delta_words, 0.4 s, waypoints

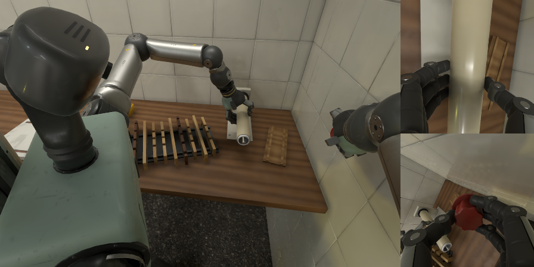R 363 323 423, 41 58 70, 40 58 -71, 32, tips 0 -23 145, 23 13 145, 0 27 147, -23 15 145. L 184 503 782, 47 86 20, 88 -46 -13, 45, tips 0 31 145, 23 -31 147, 0 -32 147, -23 -30 147. Base. Camera 630, 0 61 79, 100 0 0

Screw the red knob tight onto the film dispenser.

R left 1 tipaway 0 close 15t500523491i500497499m500476491r500493498 L away 2 tipaway 0 close 15t500466486i500521494m500520495r500520494 B500500500
